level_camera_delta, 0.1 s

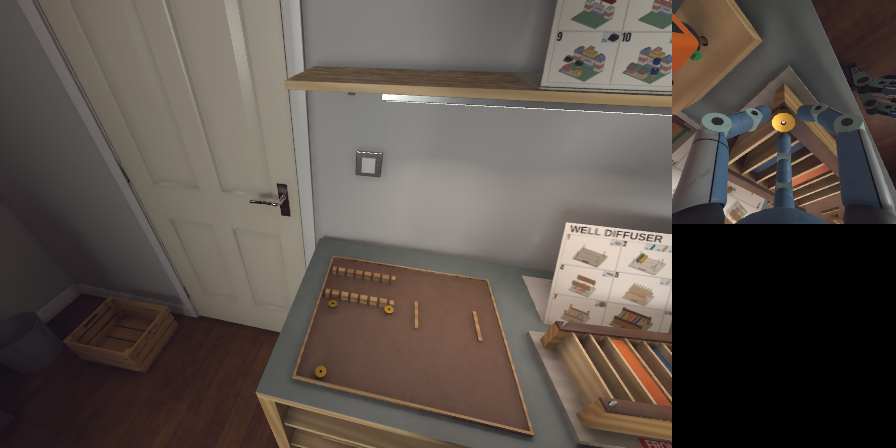R 806 580 170, 0 100 0, -98 0 -20, 35, tips 0 -25 146, 22 13 146, -22 13 146. Base. Camera 1574, 0 60 80, 100 0 0

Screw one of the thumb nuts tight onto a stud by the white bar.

R500500500500499500501t500501500i500500500m500500500
